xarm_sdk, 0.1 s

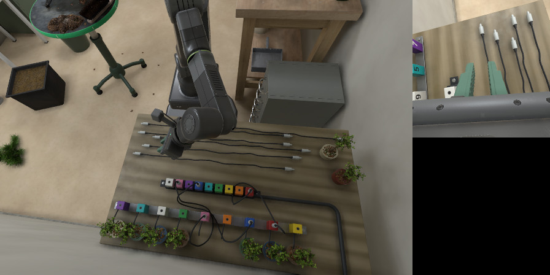R 559 14 131, 0 -63 -78, -99 12 -10, 20. Base. Camera 785 221 740, -40 -11 -91, -11 99 -7
arm.set_servo_cartesian([559.2, 14.2, 131.4, -172.7, -38.2, -101.4])
arm.set_gripper_position(152)
base.move(0.0, 0.0, 0.0)

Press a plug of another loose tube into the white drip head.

arm.set_servo_cartesian([553.0, -23.1, 115.9, -179.4, -44.6, -91.7])
base.move(0.0, -0.2, 0.0)
